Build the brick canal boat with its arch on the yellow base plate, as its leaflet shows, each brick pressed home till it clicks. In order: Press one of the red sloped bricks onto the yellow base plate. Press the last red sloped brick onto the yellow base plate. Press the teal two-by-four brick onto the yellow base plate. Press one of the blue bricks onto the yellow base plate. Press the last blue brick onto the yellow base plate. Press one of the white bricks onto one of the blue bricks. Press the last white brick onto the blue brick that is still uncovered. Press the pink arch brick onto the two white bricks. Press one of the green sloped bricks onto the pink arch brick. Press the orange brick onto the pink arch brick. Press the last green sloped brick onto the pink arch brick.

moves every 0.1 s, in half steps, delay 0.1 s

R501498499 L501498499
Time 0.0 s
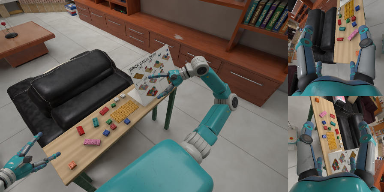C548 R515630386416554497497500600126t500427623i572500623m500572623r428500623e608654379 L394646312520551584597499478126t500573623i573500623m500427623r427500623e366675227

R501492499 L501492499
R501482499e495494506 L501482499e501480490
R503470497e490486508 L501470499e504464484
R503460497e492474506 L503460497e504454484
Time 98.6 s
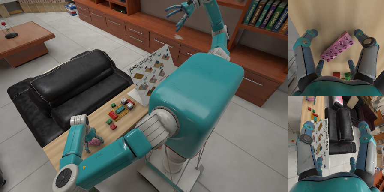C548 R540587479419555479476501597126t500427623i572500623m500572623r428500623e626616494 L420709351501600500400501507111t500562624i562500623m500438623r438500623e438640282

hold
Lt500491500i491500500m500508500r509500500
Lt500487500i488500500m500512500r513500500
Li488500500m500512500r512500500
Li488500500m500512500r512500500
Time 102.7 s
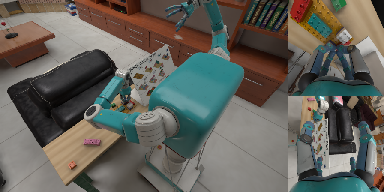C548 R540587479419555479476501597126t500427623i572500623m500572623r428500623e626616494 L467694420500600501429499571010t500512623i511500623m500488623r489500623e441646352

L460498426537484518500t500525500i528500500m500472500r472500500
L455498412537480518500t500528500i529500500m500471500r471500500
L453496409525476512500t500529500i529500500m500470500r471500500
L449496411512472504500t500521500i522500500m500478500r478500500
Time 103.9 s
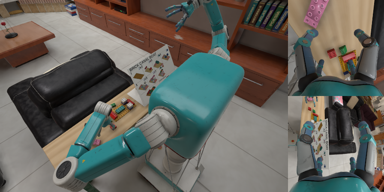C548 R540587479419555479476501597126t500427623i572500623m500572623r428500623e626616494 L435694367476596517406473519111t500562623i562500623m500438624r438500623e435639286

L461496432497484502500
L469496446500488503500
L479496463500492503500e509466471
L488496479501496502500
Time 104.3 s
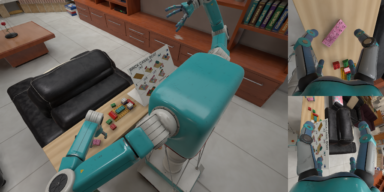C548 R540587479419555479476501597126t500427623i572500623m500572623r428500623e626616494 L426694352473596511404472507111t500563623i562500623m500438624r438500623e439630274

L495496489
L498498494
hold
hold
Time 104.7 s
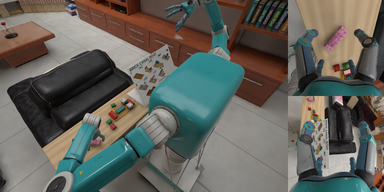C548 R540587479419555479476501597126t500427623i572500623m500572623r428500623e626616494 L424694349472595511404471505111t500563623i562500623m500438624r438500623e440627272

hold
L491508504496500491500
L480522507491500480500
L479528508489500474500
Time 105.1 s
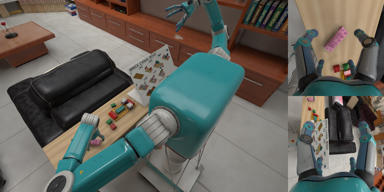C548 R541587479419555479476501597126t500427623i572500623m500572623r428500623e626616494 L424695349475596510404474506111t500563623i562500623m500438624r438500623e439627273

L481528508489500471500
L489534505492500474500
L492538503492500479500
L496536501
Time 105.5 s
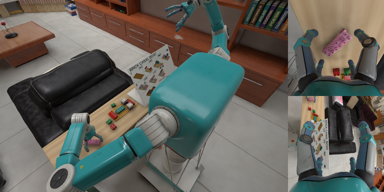C548 R540587479419555479476501597126t500427623i572500623m500572623r428500623e626616494 L420704350496600501400496507111t500563623i562500623m500438624r438500623e437633280

L499528498
L502514499500500500500
L500502500
hold
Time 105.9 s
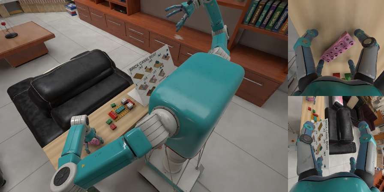C548 R541587479419555479476501597126t500427623i572500623m500572623r428500623e626616494 L420709350500600500400500507111t500563623i562500623m500438624r438500623e437637282

hold
Lt500495500i496500500m500503500r505500500
Lt500487500i489500500m500511500r512500500
Li489500500r513500500
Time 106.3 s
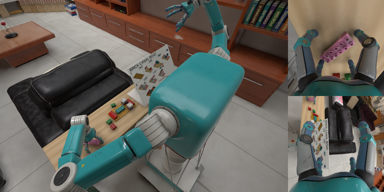C548 R540587479419555479476501597126t500427623i572500623m500572623r428500623e626616494 L420709351500600500400500507107t500560624i560500623m500440624r440500623e437637282

Li489500500m500510500r512500500
Lt500502500i489500500m500498500r512500500
Lt500508500i488500500r512500500
Li488500500r512500500
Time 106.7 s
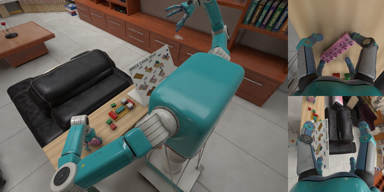C548 R540587479419555479476501597126t500427623i572500623m500572623r428500623e626616494 L420709351500600500400500507095t500554624i546500623m500445624r455500623e437637282

Li488500500r512500500
Li488500500m500499500r512500500
Li488500500r512500500
Li487500500r512500500
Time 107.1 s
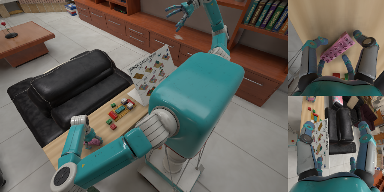C548 R540587479419555479476501597126t500427623i572500623m500572623r428500623e626616494 L420709351500600500400500507103t500560624i533500623m500444624r468500623e437637282

Li487500500m500499500r512500500
Li487500500r512500500
Li487500500r512500500
Lt500486500i490500495m500510500r509500496
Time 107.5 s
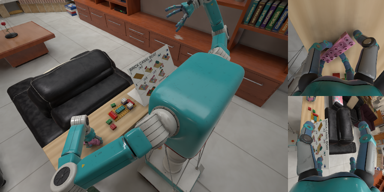C548 R540587479419555479476501597126t500427623i572500623m500572623r428500623e626616494 L420709351500600500400500507103t500560624i521500625m500443624r479500624e437637282

Lt500474498i477500485m500527498r522500486
Lt500466494i466500473m500541492r533500474
Lt500471494m500541491
L502492499i467500476r533500476
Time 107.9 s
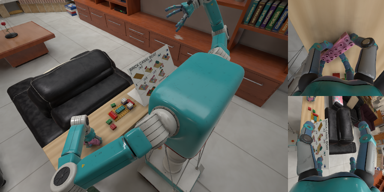C548 R540587479419555479476501597126t500427623i572500623m500572623r428500623e626616494 L420709351500600500400500507090t500550623i519500623m500447624r481500623e437637282

L502488499
L500472500r532500477
L501452502
L515438518505504511500
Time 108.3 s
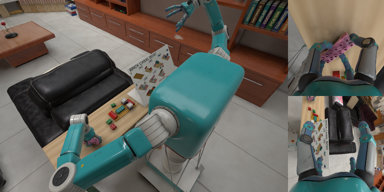C548 R540587479419555479476501597126t500427623i572500623m500572623r428500623e626616494 L420707351500600500400500507089t500550623i519500623m500448623r481500623e437636282

L536436543511510526500
L551442565516518533500
L557452577520522532500
L559458583516524523500
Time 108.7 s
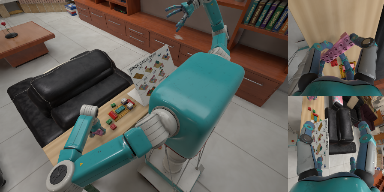C548 R541587479419555479476501597126t500427623i572500623m500572623r428500623e626616494 L427693362482598511403480516089t500550623i519500623m500448623r481500623e435633283

L559458583509528509500i468499477r532499477
L560462585503530500500
L558468586502530499500
L560478588502530499500
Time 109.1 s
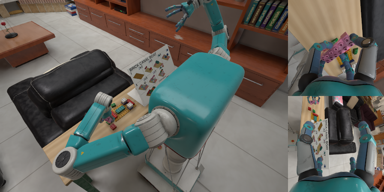C548 R540587479419555479476501597126t500427623i572500623m500572623r428500623e626616494 L438686378478595521409472531089t500550623i519500623m500448623r481500623e432639297

L561490589503530500500i468499477m500540491r532499477e496518598
L562500591501530502500i468499477r532499477e502516599
L561506589500530500500i468499477r532499477e510514601
L559508590487526492500i468499478r532499478
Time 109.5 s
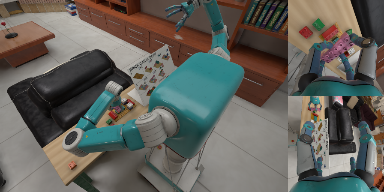C548 R540587479419555479476501597126t500427623i572500623m500572623r428500623e626616494 L453684400484595526420471553089t500550623i519500623m500448623r481500623e431643319

L558510589467522481500i468498478r532498478
L552514581462518481500i468498478r532498478
L542526563468514486500i468498478r532498478
L527528538480508492500i468498478r532498478
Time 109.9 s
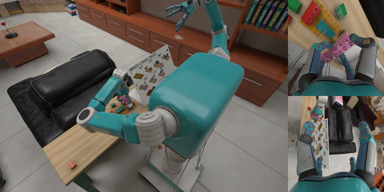C548 R540587479419555479476501597126t500427623i572500623m500572623r428500623e626616494 L464687417496600509427491568089t500550623i519500623m500448623r481500623e437643346

L511522512i468498478r532498478
L503514500i468498478r532498478
L499510498i468498478r532498478
L500506500i468498478r532498478
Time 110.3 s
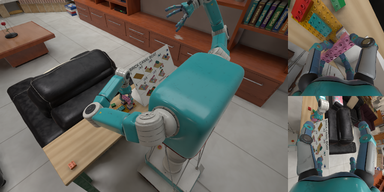C548 R540587479419555479476501597126t500427623i572500623m500572623r428500623e626616494 L467693421500600500429500571089t500550623i519500623m500448623r481500623e441644354

L500502500i468498478r532498478
Li468498478r532498478
Li468498478r532498478
Li468497478r532497478
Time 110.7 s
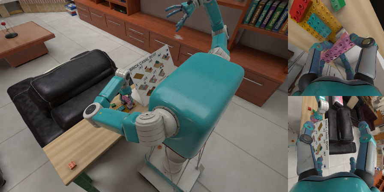C548 R540587479419555479476501597126t500427623i572500623m500572623r428500623e626616494 L467694421500600500429500571089t500550623i519500623m500448623r481500623e441644354

Lt500473495i468497478r532497478
Li468497478m500539491r531497478
L500500497500502500500i468497478r531497478
L499504496i468497479r531497479
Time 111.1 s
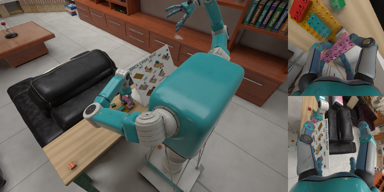C548 R540587479419555479476501597126t500427623i572500623m500572623r428500623e626616494 L467694421500600500429499571089t500550623i519500623m500448623r481500623e441644354

L499506496i468497479r531497479
L499504498i468497479r531497479
L500502500i469497479r531497479
L502500499i469497479r531497479
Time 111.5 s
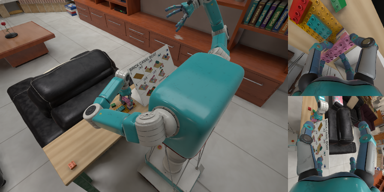C548 R540587479419555479476501597126t500427623i572500623m500572623r428500623e626616494 L467696421500600500430499571089t500550623i519500623m500448623r481500623e441645353

L502500499i469497479r531497479
L502500499i469497479r531497479
L502502499i469497479r531497479
L502502499i469497479r531497479
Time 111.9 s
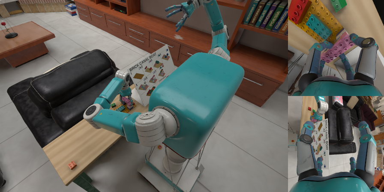C548 R540587479419555479476501597126t500427623i572500623m500572623r428500623e626616494 L467697421500600500430500571089t500550623i519500623m500448623r481500623e441645353

L502504499i469497479r531497479
L502510499i469497479r531497479
L502520499i469497479r531497479
L502528499i469496479r531497479
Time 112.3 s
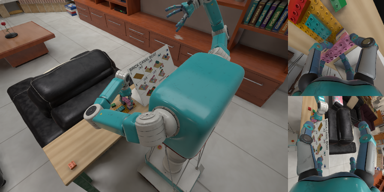C548 R541587479419555479476501597126t500427623i572500623m500572623r428500623e626616494 L467698421500600500430499571089t500550623i519500623m500448623r481500623e442646353

L500526497t500472495i467500476m500539492r532500477
L500528497
hold
Li475500482m500540492r525500482
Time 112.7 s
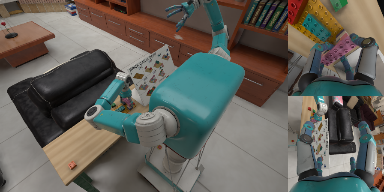C548 R541587479419555479476501597126t500427623i572500623m500572623r428500623e626616494 L467702421500600500430500571088t500549623i508500617m500448623r492500617e442647353

L502488499i486500491m500539493r514500491
L502474499
L501472502
L500484500i484500487m500540492r514500489
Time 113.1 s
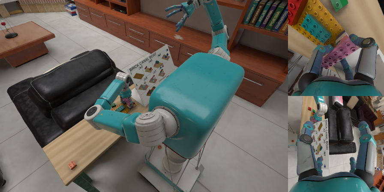C548 R541587479419555479476501597126t500427623i572500623m500572623r428500623e626616494 L467700421500600500430500571087t500549623i505500616m500448623r496500615e442647353

hold
hold
hold
L502500499
L502504499
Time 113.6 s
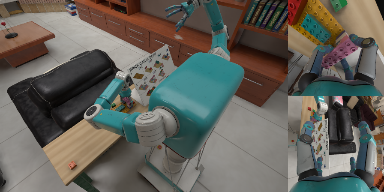C548 R540587479419555479476501597126t500427623i572500623m500572623r428500623e626616494 L467699421500600500430500571088t500549623i505500616m500447623r496500615e442646353

L502506499
L500506500
L500504500
L502502499
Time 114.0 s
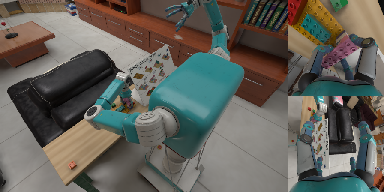C548 R540587479419555479476501597126t500427623i572500623m500572623r428500623e626616494 L467701421500600500430500571088t500549623i505500615m500447623r496500615e442647353

L502500499
Lt500474496i485500489
hold
hold
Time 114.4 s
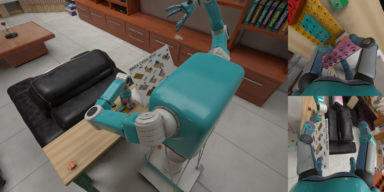C548 R540587479419555479476501597126t500427623i572500623m500572623r428500623e626616494 L467702421500600500430500571088t500549623i505500615m500447623r496500615e442647353

L502498499t500486499i492500495m500521499r508500495
Lt500499500i499500500m500500501r501500500
Lt500501500i501500500m500499500r499500500
Lt500502500i502500500m500498500r498500500
Lt500503500i503500499m500497500r497500499
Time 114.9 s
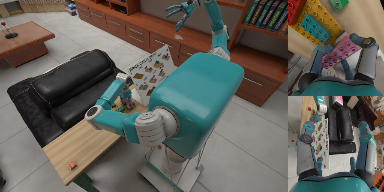C548 R540587479419555479476501597126t500427623i572500623m500572623r428500623e626616494 L467702421500600500430500571093t500551623i506500617m500445623r494500617e442647353

Lt500507500i515500503m500493500r485500503
Lt500515500i539500506m500485500r461500506
Lt500514501i554500505m500485500r443500504
Lt500509500i541500503m500491500r458500503
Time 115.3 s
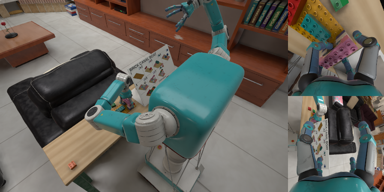C548 R540587479419555479476501597126t500427623i572500623m500572623r428500623e626616494 L467702421500600500430500571115t500562623i528500622m500434624r472500622e442647353

Lt500500501i523500500m500500499r477500500
Lt500495500m500505500r494500500
Lt500493500m500506500
Lm500506500
Lm500506500
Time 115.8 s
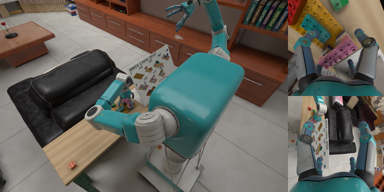C548 R540587479419555479476501597126t500427623i572500623m500572623r428500623e626616494 L467702421500600500430500571116t500563624i560500623m500433623r439500623e442647353

Lm500505500
hold
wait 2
L500488500
L502476499
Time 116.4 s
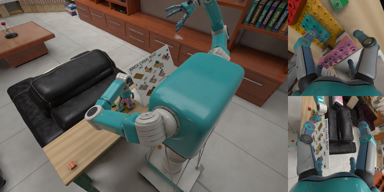C548 R540587479419555479476501597126t500427623i572500623m500572623r428500623e626616494 L467702421500600500430500571107t500560623i560500623m500439623r440500623e442647353

L502464499
L500460497
L500464500
L500472500
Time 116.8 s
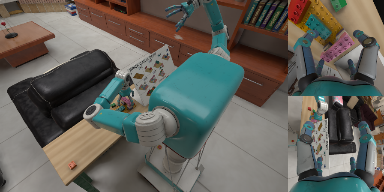C548 R540587479419555479476501597126t500427623i572500623m500572623r428500623e626616494 L467697421500600500430499571107t500560623i560500623m500439623r440500623e441645353

L502482499
L502490499
L502494499
hold
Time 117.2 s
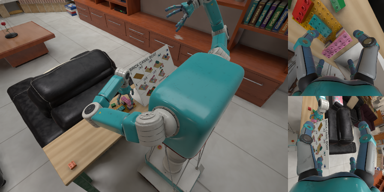C548 R540587479419555479476501597126t500427623i572500623m500572623r428500623e626616494 L467693421500600500430499571107t500560623i560500623m500439623r440500623e441643353

hold
L502494499t500496500i495500500m500504500r504500500
L503492498
L503490498m500504500r504500500
L503492498t500498500i495500500m500505500r504500500
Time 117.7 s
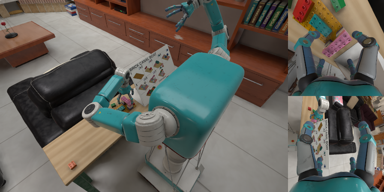C548 R540587479419555479476501597126t500427623i572500623m500572623r428500623e626616494 L467692421500600500430500571101t500557623i556500623m500443623r443500623e441643353

Lt500498500i495500500r504500500
Lt500498500i495500500m500505500r504500500
L502504499t500497500i495500500m500505500r504500500
L502512499t500497500i495500500m500505500r505500500
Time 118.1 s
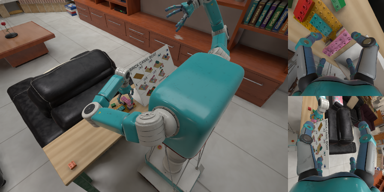C548 R540587479419555479476501597126t500427623i572500623m500572623r428500623e626616494 L467691421500600500430499571094t500555623i551500623m500447623r447500623e440643353

L502514499t500497500i495500500m500505500r505500500
L502514499t500496500i495500500m500505500r505500500
L500520500t500496500i495500500m500505500r505500500
L500524500t500496500i495500500m500505500r505500500
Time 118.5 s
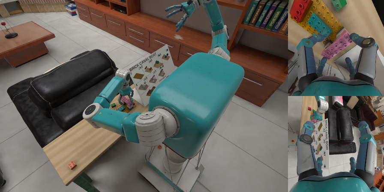C548 R540587479419555479476501597126t500427623i572500623m500572623r428500623e626616494 L468695421500600500430500571085t500551623i546500623m500452623r452500623e441644353

L502522499t500496500i495500500r505500500
L500522497t500495500i495500500m500506501r505500500
Lt500500501i495500500r505500500
L500518497i495500500r505500500
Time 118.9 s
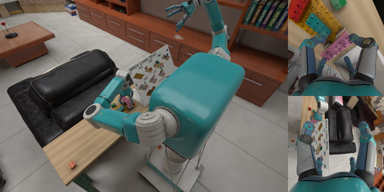C548 R541587478419555479476500597126t500427623i572500623m500572623r428500623e626616494 L467696421500600501430499571085t500550623i540500623m500451622r458500623e441645353

L500504497i495500500r505500500
L500488497t500498500i495500500m500502502r505500500
L499472498i495500500m500501501r505500500
L502462499i495500500r505500500
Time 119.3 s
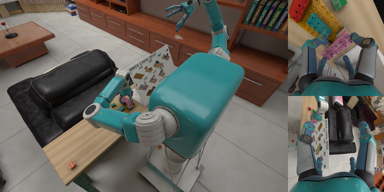C548 R540587479419555479476501597126t500427623i572500623m500572623r428500623e626616494 L467695421500600500430500571085t500552623i535500623m500453623r463500623e441644353

L502470499i495500500r505500500
Li495500500r506500500
Li495500500r505500500
Li495500500r505500500
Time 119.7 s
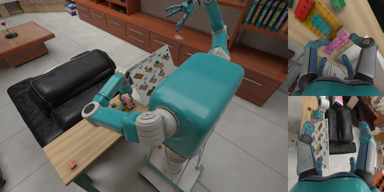C548 R540587479419555479476501597126t500427623i572500623m500572623r428500623e626616494 L467691421500600500430500571084t500551623i530500623m500453623r468500623e440642354

Li495500500r506500500
Li495500500r506500500
Li495500500r506500500
Li495500500r506500500
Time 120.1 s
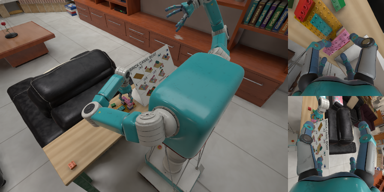C548 R540587479419555479476501597126t500427623i572500623m500572623r428500623e626616494 L467691421500600500430500571084t500551623i524500623m500453623r475500623e440642354

Li495500500r506500500
Li495500500r506500500
Li495500500r506500500
Li494500500r506500500
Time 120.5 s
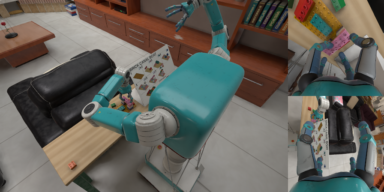C548 R540587479419555479476501597126t500427623i572500623m500572623r428500623e626616494 L467691421500600500430500571084t500551623i518500623m500453623r481500624e440642354

Li494500500r506500500
L502496499i494500500r506500500
Li494500499r506500499
Li494500499r506500499
